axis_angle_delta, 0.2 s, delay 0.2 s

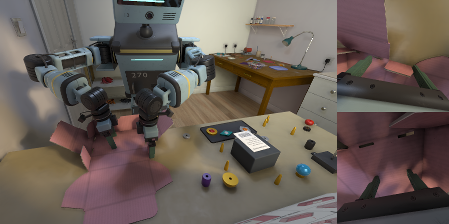R 507 -155 16, -3 18 -98, -99 -17 0, 74. L 569 1 38, -15 -4 -99, 97 17 -16, 110. Base. Camera 1083 20 476, -86 10 -49, 10 99 2

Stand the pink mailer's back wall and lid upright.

right position: 0.0 0.0 -1.3; rotation: 0.49 0.87 0.04 0.2; gripper: 7.5
left position: -1.1 0.0 1.7
base: 0.0 0.0 0.0
